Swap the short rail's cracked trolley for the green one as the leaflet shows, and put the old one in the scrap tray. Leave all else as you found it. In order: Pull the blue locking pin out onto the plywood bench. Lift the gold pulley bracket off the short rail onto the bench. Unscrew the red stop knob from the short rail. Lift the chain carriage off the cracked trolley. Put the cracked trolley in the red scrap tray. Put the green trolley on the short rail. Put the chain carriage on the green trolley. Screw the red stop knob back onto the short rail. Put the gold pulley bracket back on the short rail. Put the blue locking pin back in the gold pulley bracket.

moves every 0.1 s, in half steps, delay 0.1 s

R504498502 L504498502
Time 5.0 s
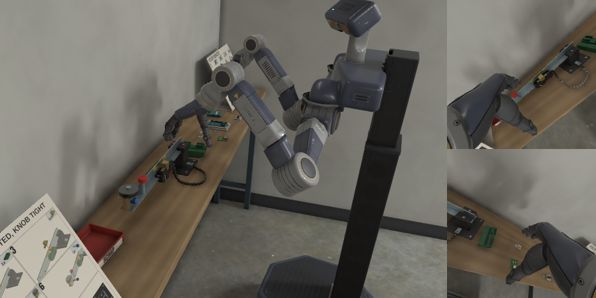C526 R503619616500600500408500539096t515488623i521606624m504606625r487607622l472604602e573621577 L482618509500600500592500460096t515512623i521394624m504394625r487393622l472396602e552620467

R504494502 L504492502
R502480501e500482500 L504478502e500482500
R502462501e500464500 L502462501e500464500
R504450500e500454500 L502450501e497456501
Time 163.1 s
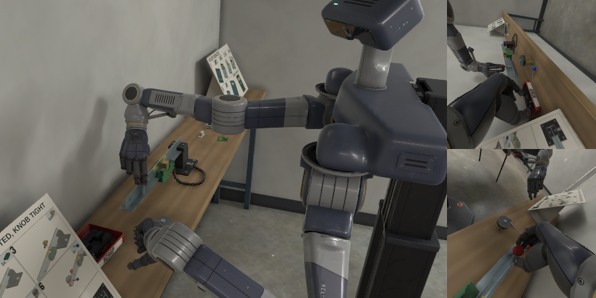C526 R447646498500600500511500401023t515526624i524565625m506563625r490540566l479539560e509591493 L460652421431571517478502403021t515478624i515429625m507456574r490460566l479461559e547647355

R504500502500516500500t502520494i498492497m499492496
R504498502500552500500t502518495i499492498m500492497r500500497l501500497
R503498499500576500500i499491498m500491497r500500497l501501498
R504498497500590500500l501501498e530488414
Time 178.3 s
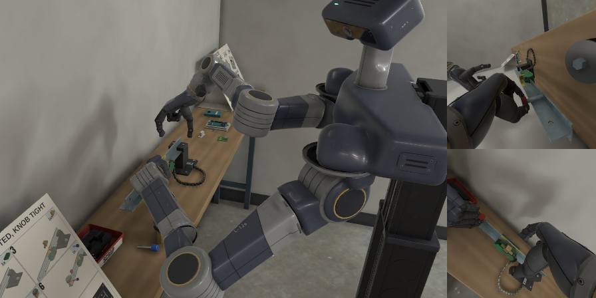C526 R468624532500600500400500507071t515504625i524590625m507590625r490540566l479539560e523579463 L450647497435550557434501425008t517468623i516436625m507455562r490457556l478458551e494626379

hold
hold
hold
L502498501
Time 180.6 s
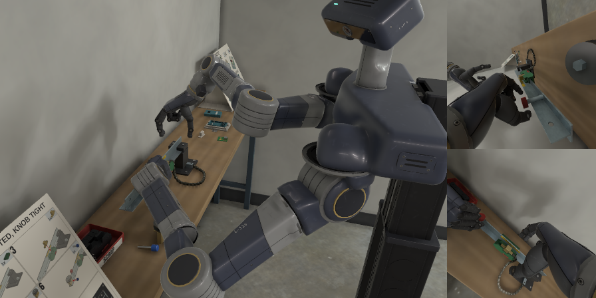C526 R468624532500600500400500507071t515504625i524590625m507590625r490540566l479539560e523579463 L450647497435550557434501425026t515481625i515425625m507457573r490460565l478461559e494626379

hold
hold
hold
L504498502499502502500
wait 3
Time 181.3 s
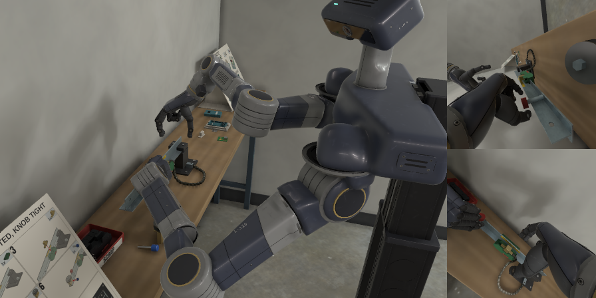C526 R468624532500600500400500507071t515504625i524590625m507590625r490540566l479539560e523579463 L450647497435550558433500426025t515481625i515425626m506457574r490460566l479461560e494626379

L499500506498486499500
L495502513498472499500
L500500513500468500500
L507498508502470501500
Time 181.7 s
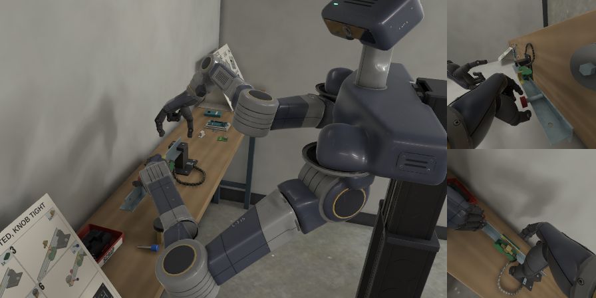C526 R468624532500600500400500507071t515504625i524590625m507590625r490540566l479539560e523579463 L449647498429551548444499417025t515481625i515425626m506457574r490460566l479461560e492622379

L508498506502470501500
L504498505500468500500
L503498504500466500500
L502498505499466502500
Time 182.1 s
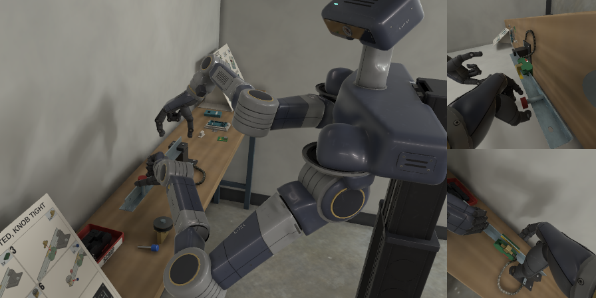C526 R468624532500600500400500507071t515504625i524590625m507590625r490540566l479539560e523579463 L449647499420551531464500407025t515481625i515425626m506457574r490460566l479461560e495630384

L502498505499466502500
L503498504499466502500
L503498504499466502500
L502498505499468502500
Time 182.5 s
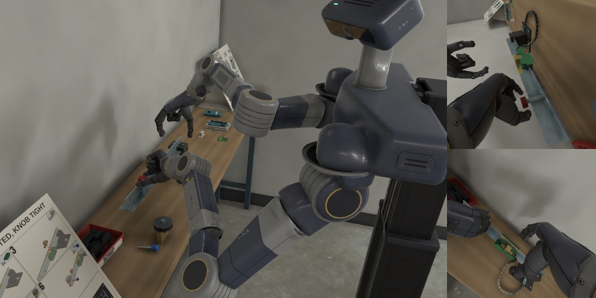C526 R468624532500600500400500507071t515504625i524590625m507590625r490540566l479539560e523579463 L449647499414551510489500401025t515481625i515425626m506457574r490460566l479461560e501641395

L503500504500470500500
L503498504502472501500
L503498504501480503500e497498528
L502498501499488502500
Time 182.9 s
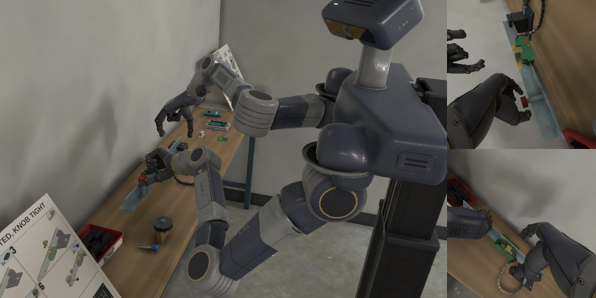C526 R468624532500600500400500507071t515504625i524590625m507590625r490540566l479539560e523579463 L449647499414550490512500401025t515481625i515425626m506457574r490460566l479461560e502644406

hold
hold
hold
Lt500494500i500506500
L504500502
